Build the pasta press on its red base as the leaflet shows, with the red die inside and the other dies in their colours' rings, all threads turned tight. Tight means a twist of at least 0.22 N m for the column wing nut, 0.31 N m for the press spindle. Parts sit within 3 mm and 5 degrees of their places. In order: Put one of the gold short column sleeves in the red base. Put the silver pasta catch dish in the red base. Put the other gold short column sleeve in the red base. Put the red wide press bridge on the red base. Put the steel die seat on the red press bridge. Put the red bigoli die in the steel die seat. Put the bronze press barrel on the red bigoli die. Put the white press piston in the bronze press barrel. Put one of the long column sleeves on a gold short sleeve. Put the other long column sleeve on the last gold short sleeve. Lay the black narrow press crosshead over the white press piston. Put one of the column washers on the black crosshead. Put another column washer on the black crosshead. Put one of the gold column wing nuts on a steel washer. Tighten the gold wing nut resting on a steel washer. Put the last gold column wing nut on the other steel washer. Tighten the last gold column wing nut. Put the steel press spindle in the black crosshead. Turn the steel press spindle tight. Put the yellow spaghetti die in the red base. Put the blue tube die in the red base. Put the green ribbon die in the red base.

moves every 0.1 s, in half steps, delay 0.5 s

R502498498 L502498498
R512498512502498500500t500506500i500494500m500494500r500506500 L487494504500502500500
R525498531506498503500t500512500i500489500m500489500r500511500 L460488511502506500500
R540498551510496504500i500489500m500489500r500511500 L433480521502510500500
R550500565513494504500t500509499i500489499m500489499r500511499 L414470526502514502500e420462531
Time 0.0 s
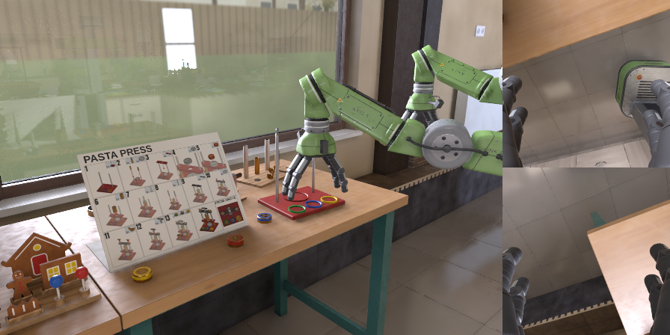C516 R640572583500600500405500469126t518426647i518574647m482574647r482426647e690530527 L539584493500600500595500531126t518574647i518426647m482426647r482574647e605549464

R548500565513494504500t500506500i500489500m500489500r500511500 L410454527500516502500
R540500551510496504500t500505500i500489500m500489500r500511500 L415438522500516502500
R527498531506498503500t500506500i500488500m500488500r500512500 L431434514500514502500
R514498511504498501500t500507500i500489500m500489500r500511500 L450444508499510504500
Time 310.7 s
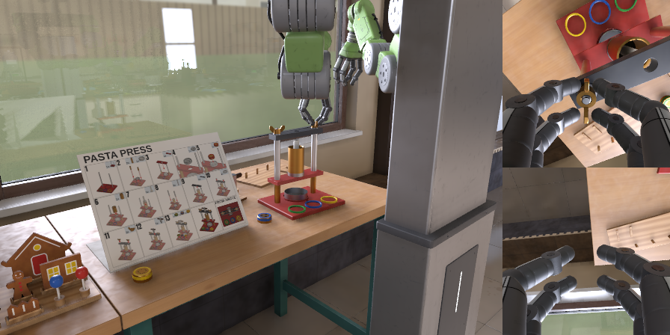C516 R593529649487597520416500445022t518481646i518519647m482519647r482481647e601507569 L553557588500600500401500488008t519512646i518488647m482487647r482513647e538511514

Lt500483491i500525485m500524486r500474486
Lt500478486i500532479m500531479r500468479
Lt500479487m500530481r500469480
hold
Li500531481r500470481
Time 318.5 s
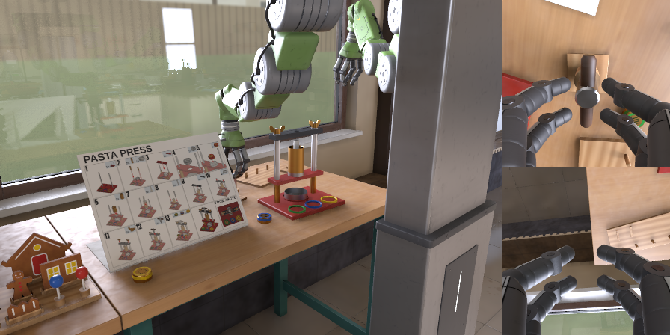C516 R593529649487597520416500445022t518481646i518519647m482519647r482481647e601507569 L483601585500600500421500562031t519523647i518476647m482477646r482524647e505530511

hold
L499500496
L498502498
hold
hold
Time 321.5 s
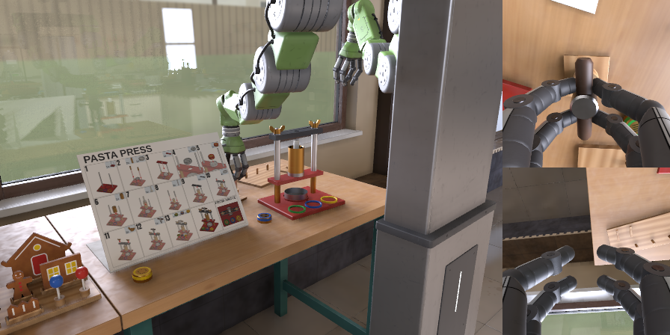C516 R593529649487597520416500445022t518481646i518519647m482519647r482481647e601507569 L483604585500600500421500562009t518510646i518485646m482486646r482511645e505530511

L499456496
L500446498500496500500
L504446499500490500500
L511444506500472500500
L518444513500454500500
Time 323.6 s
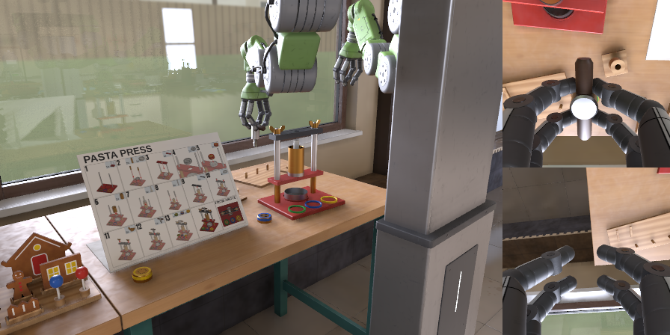C516 R593529649487597520416500445022t518481646i518519647m482519647r482481647e601507569 L505559596499600499428498430009t518510646i518485646m482486646r482511645e516506520

L552464466500434500500
L554470458500432500500e522494477
L553478452500432500500e523508473
Re499502504 L551484450500434500500e522508467
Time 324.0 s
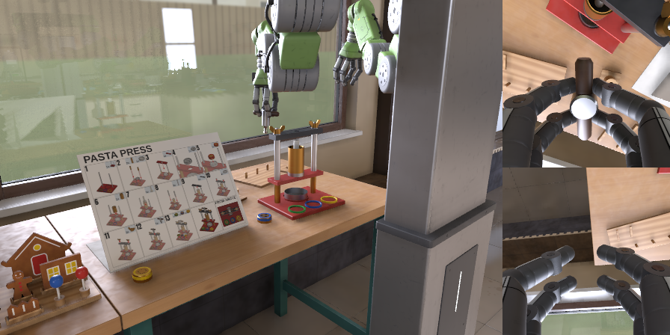C516 R593529649487597520416500445022t518481646i518519647m482519647r482481647e601507569 L515548595498600498468498405009t518510646i518485646m482486646r482511645e521498519

L547490453500438500500
L542500456498444500500e515504472
L528506468498458500500e511512482
L518508481500472500500t500470481m500542470r500461472e506512489
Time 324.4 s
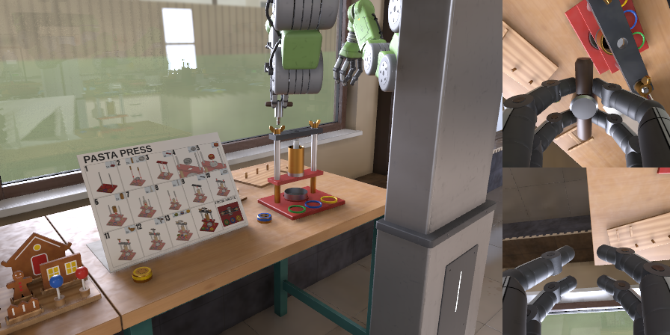C516 R593529649487597520416500445022t518481646i518519647m482519647r482481647e601507569 L526541588499600498515498401009t518510646i518485646m482486646r482511645e526497513

L506506491500484500500e503504496
Le502500502
hold
hold
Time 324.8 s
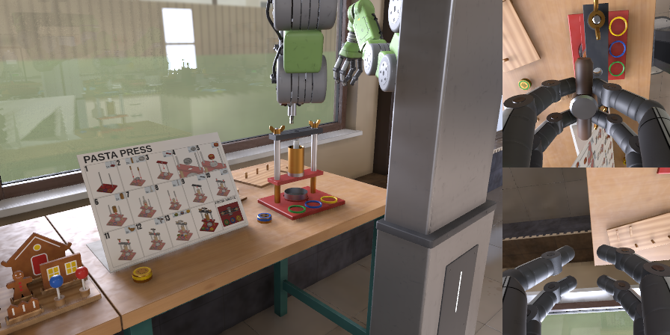C516 R593529649487597520416500445022t518481646i518519647m482519647r482481647e601507569 L536540579499600498554498416009t518510646i518485646m482486646r482511645e530499506

hold
hold
L501498494
hold
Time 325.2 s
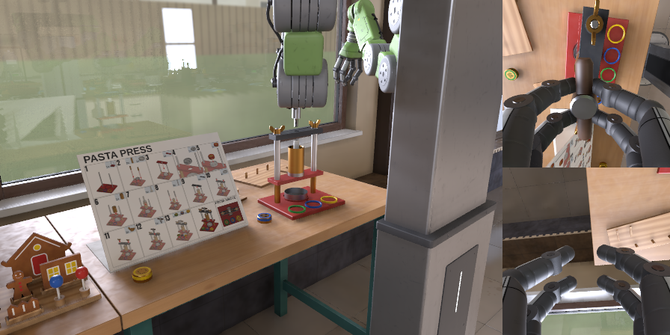C516 R593529649487597520416500445022t518481646i518519647m482519647r482481647e601507569 L537542578499600497562498422009t519510646i518485646m482486646r482511645e530499505

hold
hold
L501502492502500498500
L502506488504500499500
L502510488
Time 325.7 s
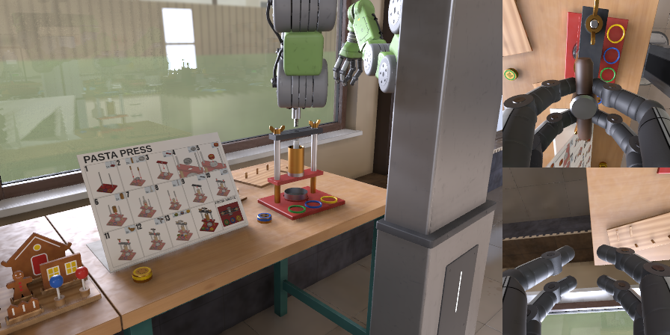C516 R593529649487597520416500445022t518481646i518519647m482519647r482481647e601507569 L537542578499600497562498422009t519510646i518485646m482486646r482511645e530499505

L501510492
L501512494502500500500
L501512496
hold
L501500496
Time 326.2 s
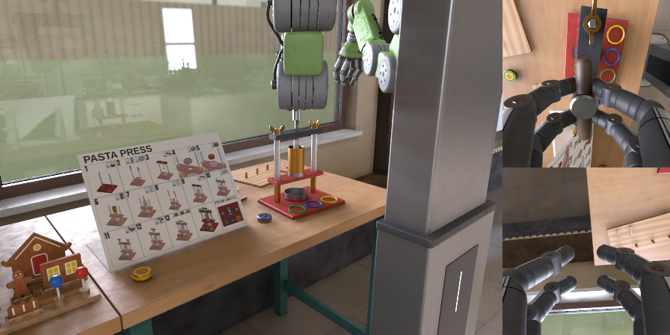C516 R593529649487597520416500445022t518481646i518519647m482519647r482481647e601507569 L537544577500600499562499422009t519510646i518485646m482486646r482511645e530502503

hold
hold
L499504496
L499510496500506498500
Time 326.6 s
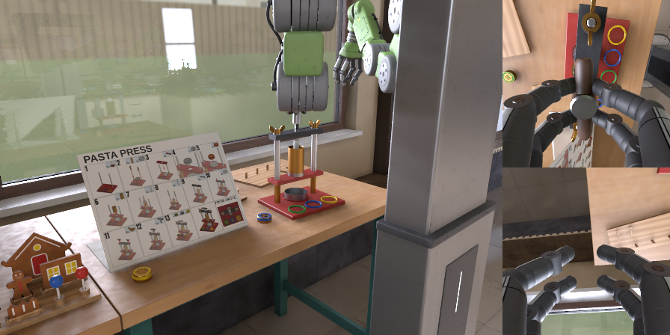C516 R593529649487597520416500445022t518481646i518519647m482519647r482481647e601507569 L537546577500600500562500422009t519510646i518485646m482486645r482511645e530504502

L499508494500540498500
L499500494500576498500
L499498496500594500500e499504506
L499498496500598500500
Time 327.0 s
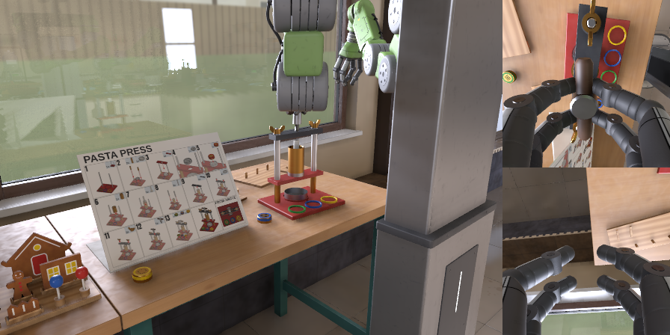C516 R593529649487597520416500445022t518481646i518519647m482519647r482481647e601507569 L537547577500600500562500422009t519510646i518485646m482486645r482511645e530504502

L499496494500598498500e499498506
L499494494500598498500e497496506
Re499502504 L499494496500598500500e499490504
L499494494500600500500
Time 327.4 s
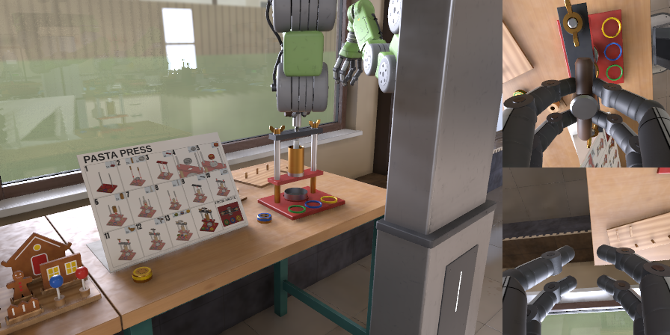C516 R593529649487597520416500445022t518481646i518519647m482519647r482481647e601507569 L537548577501600500523500403009t519510646i518485646m482486645r482511645e530507502

L499494496500600500500
L499494496500592498500
L499494494500560500500
hold
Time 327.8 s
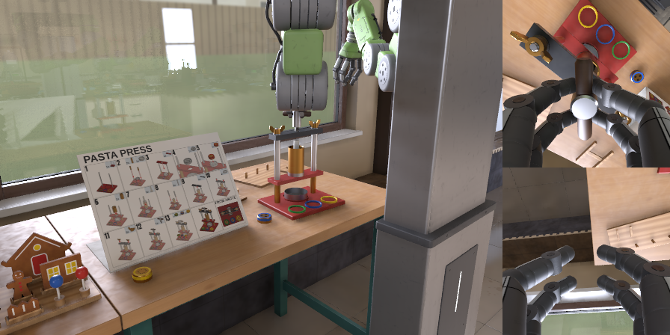C516 R593529650487597520416500445022t518481646i518519647m482519647r482481647e601507569 L537548577501600499456500410009t519510646i518485646m482486645r482511645e529507502

L499494494500504500500
hold
hold
L499496494t500477488i500536479m500534480r500468482
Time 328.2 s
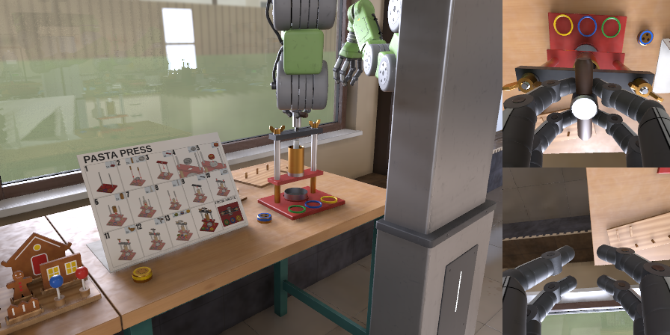C516 R593529650487597520416500445022t518481646i518519647m482519647r482481647e601507569 L536549577501600498413500451009t518510646i518485646m482486645r482511645e529508504

Lt500492497i500514495m500513495r500488495
Lt500501500i500500501m500500501r500500501
Lt500501500i500499500m500499500r500501500
Lt500501499i500499499m500499499r500501499
Lt500501499i500499499m500499499r500501499
Lt500507499i500496499m500495499r500505499
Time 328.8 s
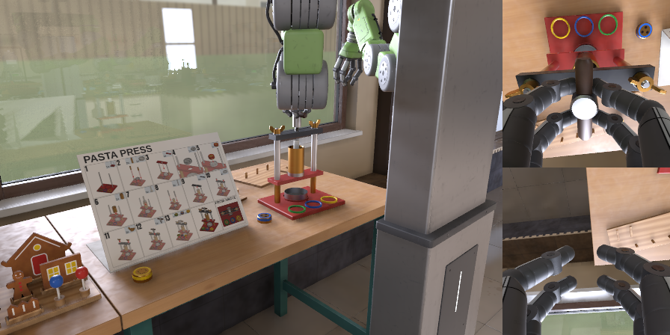C516 R593529649487597520416500445022t518481646i518519647m482519647r482481647e601507569 L537548577501600498412500453010t518511646i518485646m482486646r482512646e529508504

Lt500511500i500492499m500490500r500509500
Lt500509501i500492500
Li500497500m500496501r500506501
L501496496m500501501
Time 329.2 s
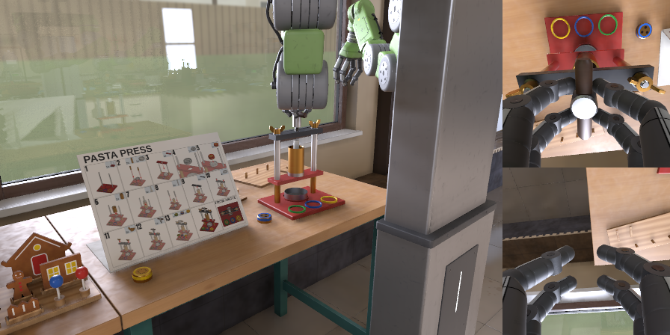C516 R593529649487597520416500445022t518481646i518519647m482519647r482481647e601507569 L536548577501600498412500453015t518513646i518482647m482483646r482514646e529508504

L501480496
L501462496
L501454496
L499460496
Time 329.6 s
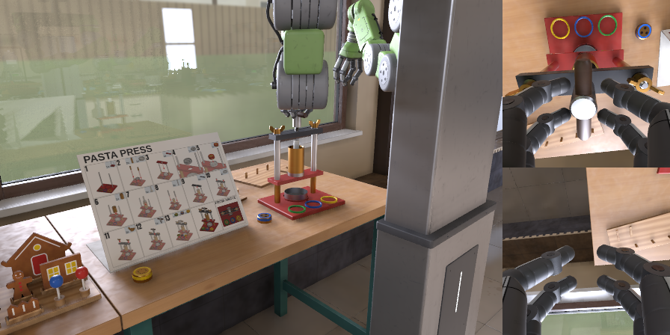C516 R593529649487597520416500445022t518481646i518519647m482519647r482481647e601507570 L536548577501600498412500453032t518523647i518475646m482474646r482522646e529508504

L498476498
L498490498
hold
hold
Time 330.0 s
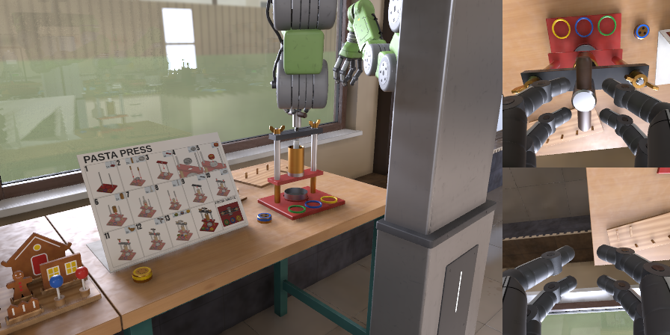C516 R593529649487597520416500445022t518481646i518519647m482519647r482481647e601507570 L537542577501600498412500453032t518523647i518476646m482476647r482523646e529503504

Lt500497501i500501501m500501501r500500501
Lt500483502i500507503m500504504r500494502
Lt500462498i500505508m500509507r500496508
Lt500446487i500512508m500512507r500489508
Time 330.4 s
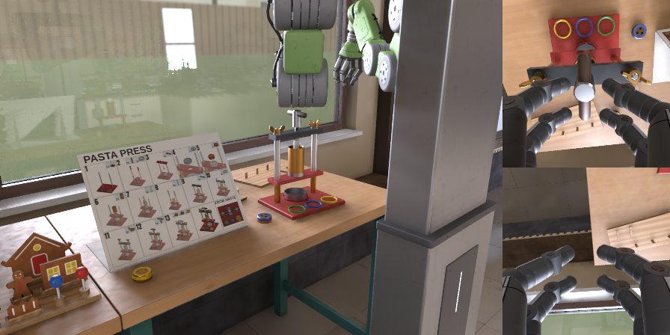C516 R593529649487597520416500445022t518481646i518519647m482519647r482481647e601507570 L536539577501600498412500453032t518523647i518476646m482477647r482523646e529501505

Lt500452482i500511505r500490505
Li500510501r500490502
Lt500477484i500515499m500505500r500495500
Lt499489492i500510499m500504499r500497499
Lt495494494i500523491m500512490r500491491
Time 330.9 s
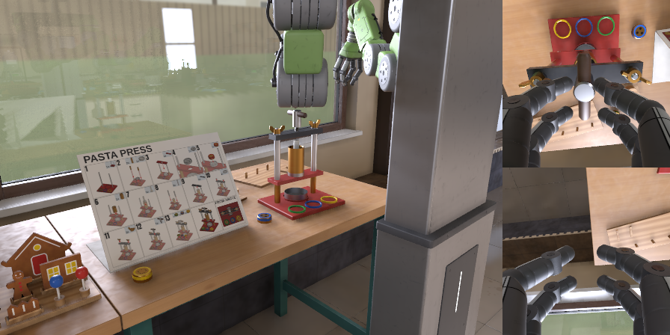C516 R593529649487597520416500445022t518481646i518519647m482519647r482481647e601507570 L536539577501600498412500453004t518499649i518479652m482480653r482521652e529501505

Lt488510501i500525474m500509476r500494476
Lt485519501i500522458m500500461r500500460
Lt488519502i500515460m500494461r500500459
Lt495512501i500505472m500494476r500502475
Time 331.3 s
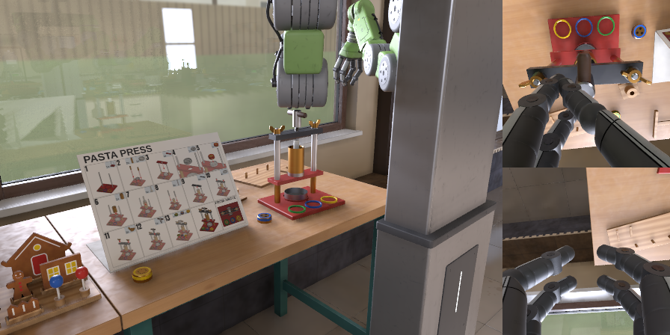C516 R593529649487597520416500445022t518481646i518519647m482519647r482481647e601507570 L536539577501600498412500453000t519477644i518468657m482489655r482512656e529501505

Lt496508500i500497487m500496491r500500487
Lt497504500i500497495m500497497r500503497
Li500499496m500498496r500503497
L489500494r500503499
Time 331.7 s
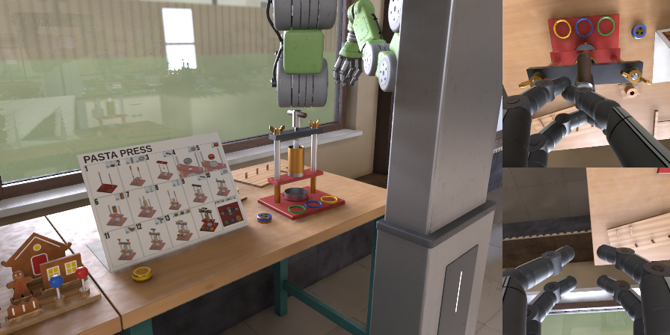C516 R593529649487597520416500445022t518481646i518519647m482519647r482481647e601507570 L536539577501600498412500453000t505490645i518489631m482495628r482507628e529501505

L467506490t500501501m500500498
L450512485t500499500
L448520485t500499501i500501499
L459526489t501498500
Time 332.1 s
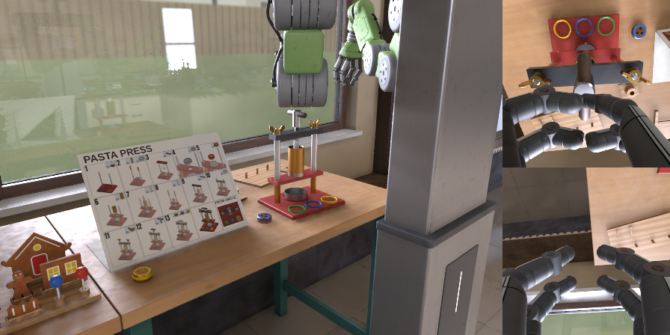C516 R593529649487597520416500445022t518481646i518519647m482519647r482481647e601507570 L536539577501600498412500453000t500501646i518488610m482489611r482509609e529501505

L479534492t500499500
L497530508
L503518529
L514502547
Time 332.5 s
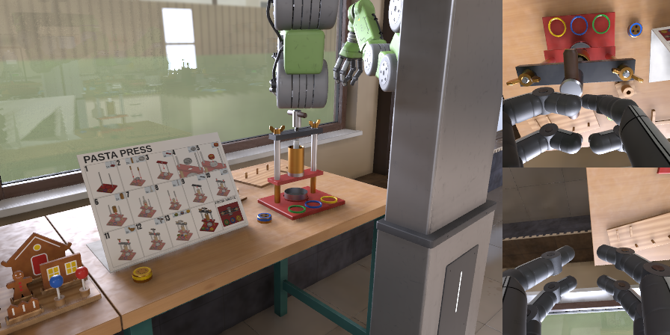C516 R593529649487597520416500445022t518481646i518519647m482519647r482481647e601507570 L529541576501600498412500453000t500501646i518488609m482489608r482511608e526503503

L531498556
L555498546
L577498523
L585498488
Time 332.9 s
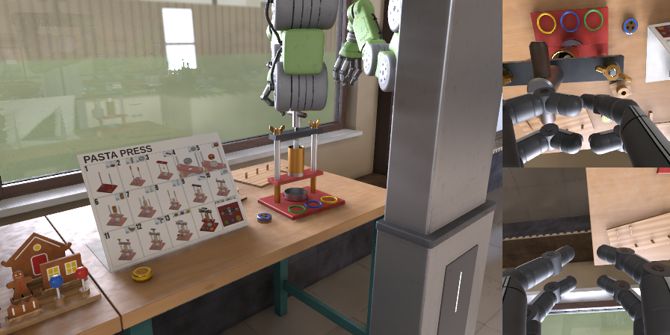C516 R593529649487597520416500445022t518481646i518519647m482519647r482481647e601507570 L526548576501600498412500453000t500500646i518489608m482489608r482511608e525507505

L577498452
L547498425t501497499
L510500408t501498500
L468502413
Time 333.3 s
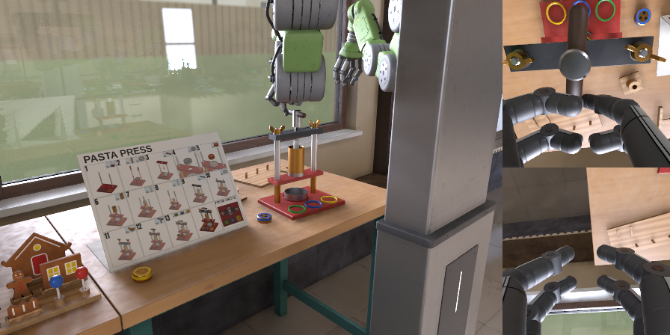C516 R592529650487597520416500445022t518481646i518519647m482519647r482481647e601507570 L533548587501600497412500453000t500502647i518489608m482489608r482511608e529504513

L434502436
L413502473
L411504513t500504502
L429502549t500505502
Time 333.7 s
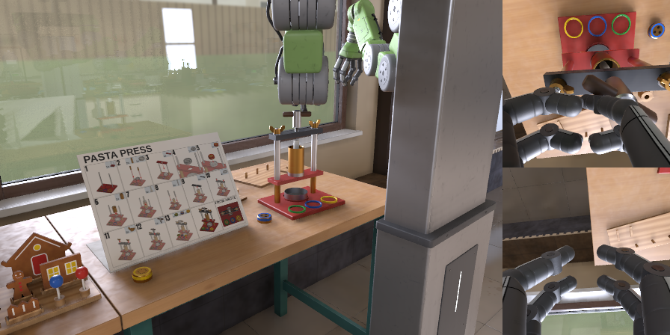C516 R593529649487597520416500445022t518481646i518519647m482519647r482481647e601507569 L546548578501600499412500453000t500499646i518489608m482489608r482511608e533507502

L461502574500500502500t499505502
L500500581t499504501
L538498572
L569496546
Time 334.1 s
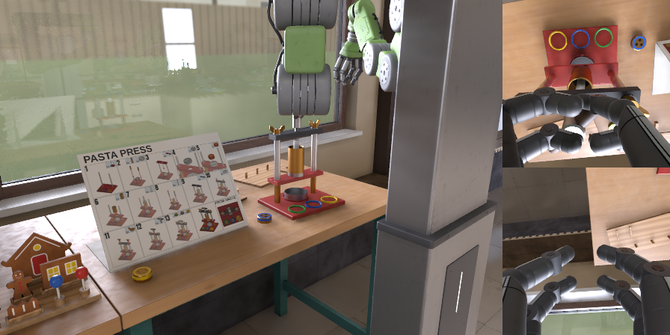C516 R593529649487597520416500445022t518481646i518519647m482519647r482481647e601507570 L534548568502600499412501453000t501496646i518489608m482489608r482511608e527508496

L585498511t499498499
L582498469t499496498
L564498434t500495498
L531500414
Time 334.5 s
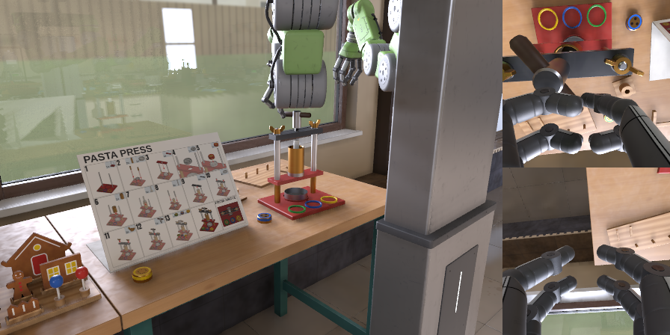C516 R592529650487597520416500445022t518481646i518519647m482519647r482481647e601507570 L528549583501600497412500453000t501503648i518489608m482489608r482511608e526504511

L490502407t501498500
L450502423
L421502452t500502501
L412504493
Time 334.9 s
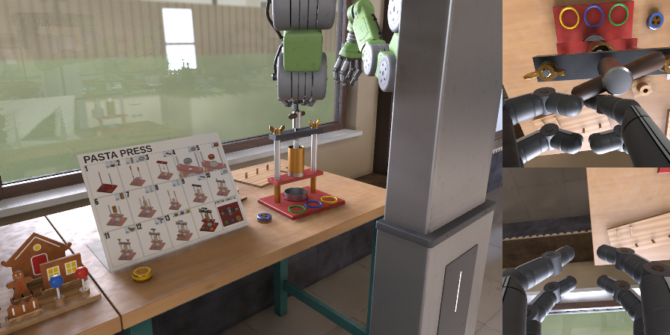C516 R593529650487597520416500445022t518481646i518519647m482519647r482481647e601507569 L544549584501600498412500453000t499501647i518489608m482489608r482511608e533504508

L418504531t500504502
L445502562t500505502
L480500582
L519498578t499503501
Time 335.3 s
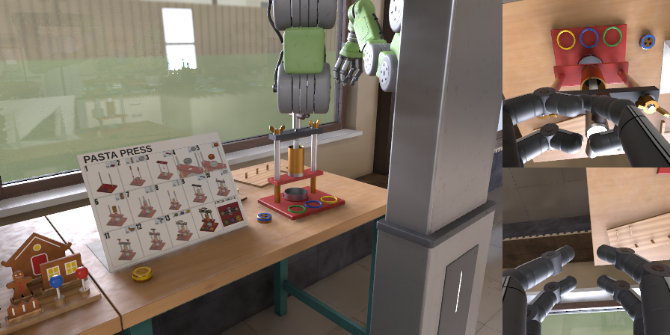C516 R593529649487597520416500445022t518481646i518519647m482519647r482481647e601507570 L540548568501600499412501453000t500496645i518489608m482489608r482511608e529508494

L557498560t499501500
L578498528t499499499
L587498491
L570498471t500496498
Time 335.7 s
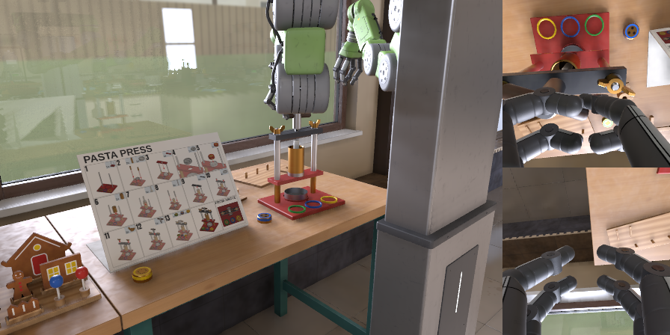C516 R592529649487597520416500445022t518481646i518519647m482519647r482481647e601507570 L526549576501600497412500453000t501500647i518489608m482489608r482511608e525506505

L537498476t501495498
L510498490t501496498
Lt501497499
L498500498t501498499
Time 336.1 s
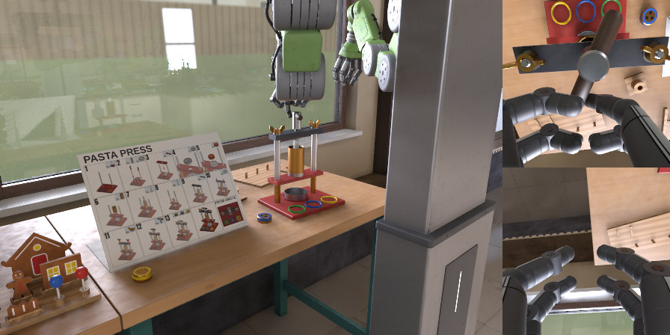C516 R593529650487597520416500445022t518481646i518519647m482519647r482481647e601507569 L537550587501600497412499453000t499505648i518489608m482489608r482511608e531502512

hold
L502498490t500500501
L509498459t500501501
L511498427t500502501
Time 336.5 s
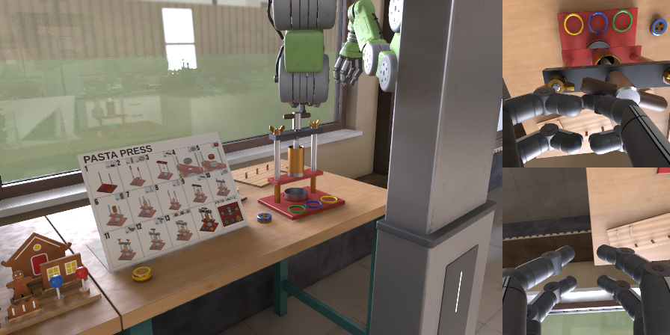C516 R593529649487597520416500445022t518481646i518519647m482519647r482481647e601507569 L545549584501600498412500453000t500500646i518489608m482489608r482511608e533503510

L487500411
L455500419
L425502451t500504502
L411502489
